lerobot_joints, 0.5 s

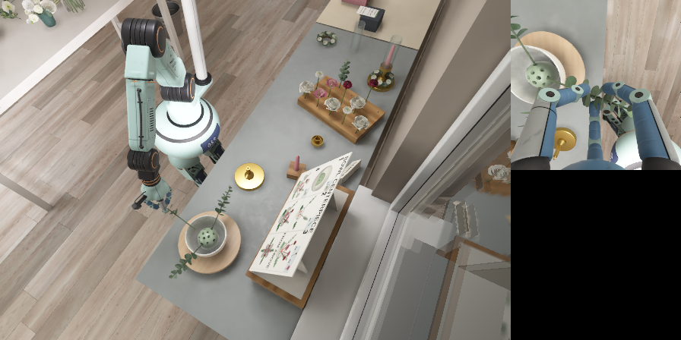R joints 65 15 119 4 32 140, 180 -423 205, 4 -20 -98, -88 45 -13, 25, tips 0 -18 145, 17 10 146, -21 9 146. Torso joints 303. Base. Camera 760 -616 1236, -30 40 -87, 87 49 -7
{"j1.pos": 65.1, "j2.pos": 15.3, "j3.pos": 118.8, "j4.pos": 4.3, "j5.pos": 32.1, "j6.pos": 139.8, "grip.pos": 17, "thumb_x.pos": 0.0, "thumb_y.pos": -18.5, "thumb_z.pos": 145.0, "index_x.pos": 17.2, "index_y.pos": 10.4, "index_z.pos": 146.5, "middle_x.pos": -20.6, "middle_y.pos": 9.0, "middle_z.pos": 145.9, "t1.pos": 303.4, "forward.pos": 0.0, "left.pos": 0.0, "turn_left.pos": 0.0}

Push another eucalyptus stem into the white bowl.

{"j1.pos": 64.0, "j2.pos": 17.8, "j3.pos": 119.8, "j4.pos": 4.2, "j5.pos": 28.5, "j6.pos": 140.7, "grip.pos": 7, "thumb_x.pos": -1.0, "thumb_y.pos": -15.4, "thumb_z.pos": 143.9, "index_x.pos": 12.2, "index_y.pos": 9.7, "index_z.pos": 144.6, "middle_x.pos": -10.7, "middle_y.pos": 4.0, "middle_z.pos": 141.8, "t1.pos": 303.4, "forward.pos": 0.0, "left.pos": 0.0, "turn_left.pos": 0.0}
